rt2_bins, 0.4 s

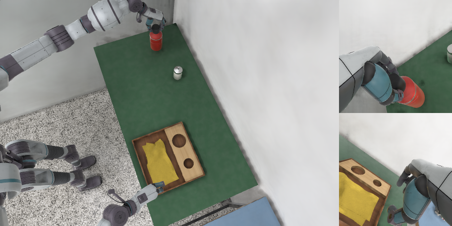R 557 -402 212, 34 2 -94, 93 9 34, 38, tips 23 18 143, 23 98 145, 9 55 92. L 914 509 229, 0 0 -100, -100 8 0, 40, tips 22 -26 153, 30 -87 155, 5 -87 154. Base. Camera 577 -435 1387, 16 31 -94, 92 -38 4

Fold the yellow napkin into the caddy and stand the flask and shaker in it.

0 128 128 128 128 128 128 173 128 128 128 128 128 128 128 128 128 128 128 130 128 128 128 201 128 128 128 128 128 128 128 128 128 128 128 128
